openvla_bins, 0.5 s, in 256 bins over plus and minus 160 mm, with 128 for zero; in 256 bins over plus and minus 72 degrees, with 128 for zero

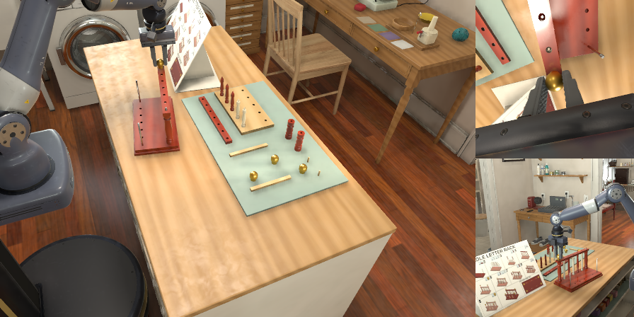R -271 -337 1309, -5 71 71, -95 19 -25, 25. Base. Camera 891, 4 -70 -71

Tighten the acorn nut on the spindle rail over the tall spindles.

128 128 128 125 170 171 0 128 128 128
